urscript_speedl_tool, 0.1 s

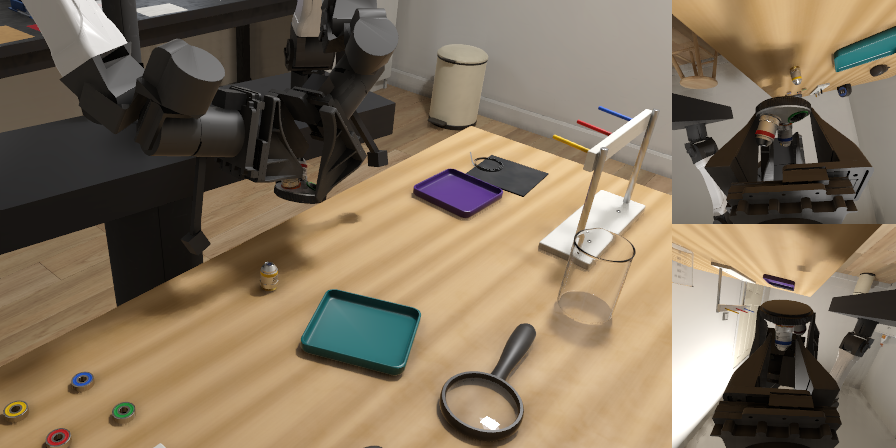R -41 386 757, 76 26 59, -63 14 76, 32. L -22 415 768, -51 52 -69, 75 -13 -65, 69. Camera 510, 3 52 85, 100 -6 0

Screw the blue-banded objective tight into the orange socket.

speedl(in_tool([0.007, -0.018, -0.005, -1.20, 0.02, -0.46]), a=5) # right
rq_move(145) # right
speedl(in_tool([-0.010, 0.022, -0.002, 1.16, 0.05, 0.70]), a=5) # left
rq_move(54) # left
